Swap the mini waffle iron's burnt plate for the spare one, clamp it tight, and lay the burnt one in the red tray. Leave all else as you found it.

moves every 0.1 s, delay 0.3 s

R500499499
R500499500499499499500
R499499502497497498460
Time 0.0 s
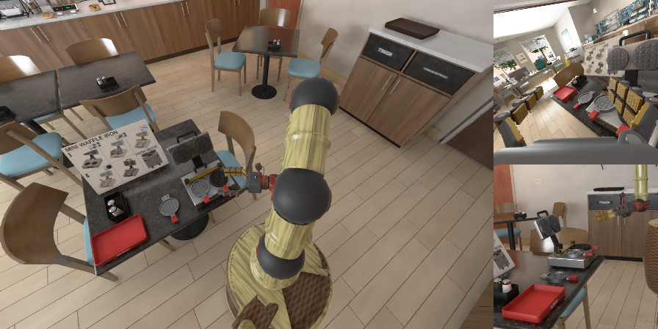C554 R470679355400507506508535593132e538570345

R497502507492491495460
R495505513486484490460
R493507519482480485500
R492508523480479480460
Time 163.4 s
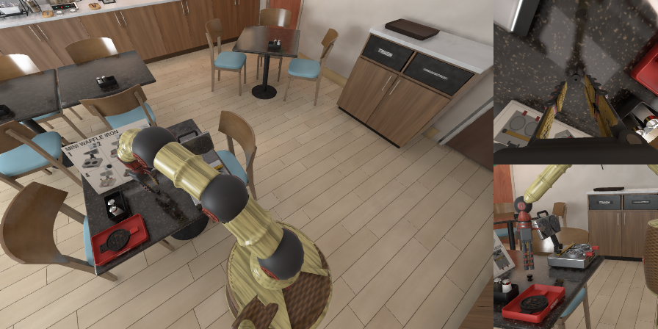C554 R371729378500600500464500407040e441594331

hold
hold
R502501500
R501505500
R501513500
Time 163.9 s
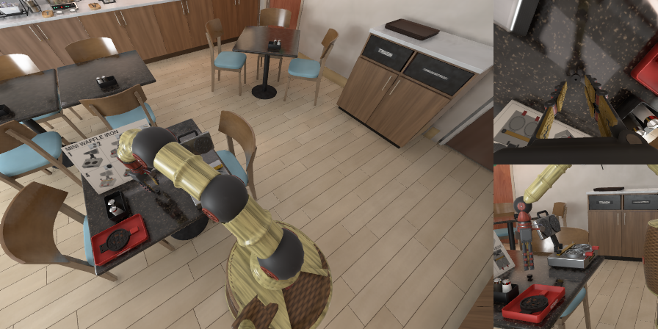C554 R371729377500600500464500407040e441594330

R500519500
R500520500
R501515500500500501477
R502508500
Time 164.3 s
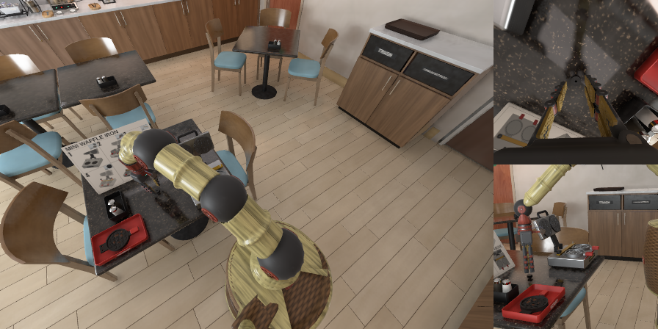C554 R371735378501600500464500407040e439599331

R502502500
hold
hold
hold
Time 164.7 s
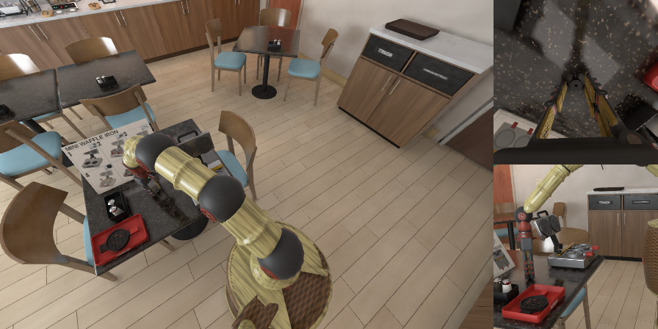C554 R371740377500600500464500407039e438602332

hold
hold
hold
R501495499
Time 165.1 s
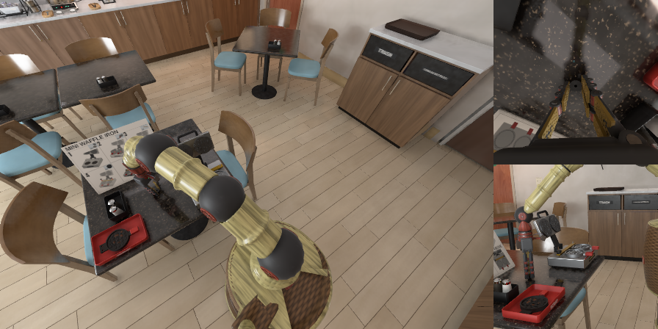C554 R371740377500600500464500407025e438602332

R502490499
R504479500500499500500
R509470500500496500500
R523465499500491500500
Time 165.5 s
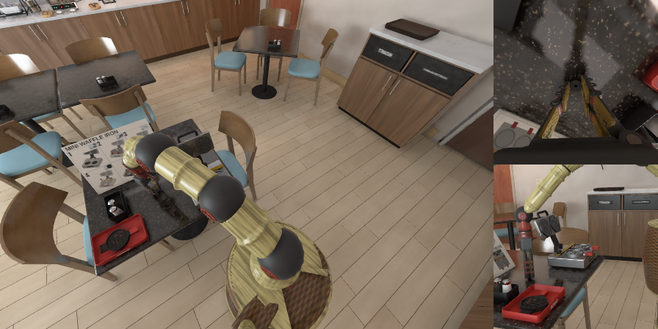C554 R371738377500600500464500407025e439601332

R537465498500486499500
R547466498500481499500
R552468499500479499500
R554472501500478499500
